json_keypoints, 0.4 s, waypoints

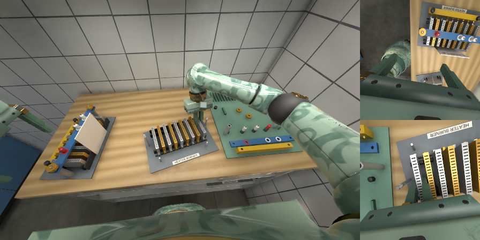R 472 -124 68, -29 -8 -95, -24 97 -1, 11. L 301 344 248, 1 0 -100, 98 -18 1, 110. Base. Camera 152 -7 516, 61 -6 -79, -10 -100 0
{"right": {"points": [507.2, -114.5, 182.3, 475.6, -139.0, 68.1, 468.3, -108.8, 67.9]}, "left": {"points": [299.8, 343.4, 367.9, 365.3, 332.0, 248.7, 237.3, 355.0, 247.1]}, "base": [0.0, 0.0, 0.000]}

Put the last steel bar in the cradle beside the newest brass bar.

{"right": {"points": [508.3, -115.3, 172.6, 474.6, -133.5, 58.5, 469.9, -113.9, 58.5]}, "left": {"points": [299.6, 343.1, 367.6, 365.4, 331.7, 248.5, 237.5, 354.6, 246.6]}, "base": [0.4, 0.0, 0.000]}
